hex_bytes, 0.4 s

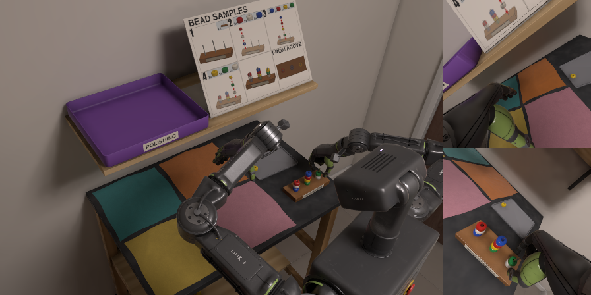R 376 1062 1121, 0 100 -1, -71 0 70, 19, tips 15 23 124, 15 71 125, 6 44 74, -10 40 66, -22 39 60. L 67 885 942, 0 100 0, 71 0 -70, 96, tips 15 12 123, 21 -106 124, 4 -106 125, -13 -107 122, -28 -104 102. Base. Camera 1119, 1 65 76, 100 -2 0

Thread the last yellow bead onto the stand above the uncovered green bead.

7FC807699800800800CD4800800800800800800800800800800800800800800800800800800800800800000800800800800800800800800800800800800800800800800800800
